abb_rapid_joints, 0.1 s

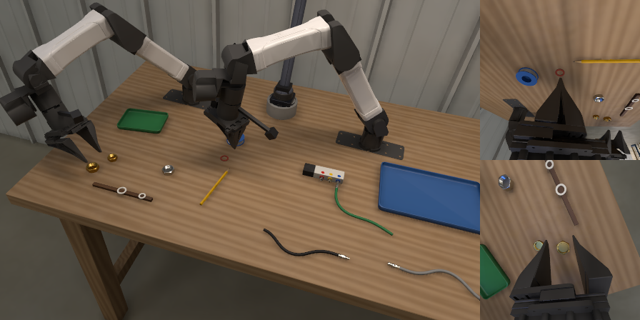R joints -26 45 64 80 63 74, 481 -376 869, 7 46 -88, 98 -19 -2, 44. L joints 55 35 70 69 78 -55, 302 -47 869, -10 -20 -97, 93 -36 -3, 0. Camera 1046 244 1541, -69 -26 -67, -37 93 3
T_ROB_R: MoveAbsJ [-25.7,44.6,64.0,80.2,63.4,73.6], vmax, fine, tool0;
T_ROB_R: g_MoveTo 44.2;
T_ROB_L: MoveAbsJ [55.2,34.6,70.1,69.2,78.5,-54.8], vmax, fine, tool0;
T_ROB_L: g_MoveTo 0.0;

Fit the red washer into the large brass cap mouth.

T_ROB_R: MoveAbsJ [-29.8,47.0,63.1,79.6,61.6,72.4], vmax, fine, tool0;
T_ROB_L: MoveAbsJ [56.8,36.0,70.0,67.9,78.3,-55.8], vmax, fine, tool0;
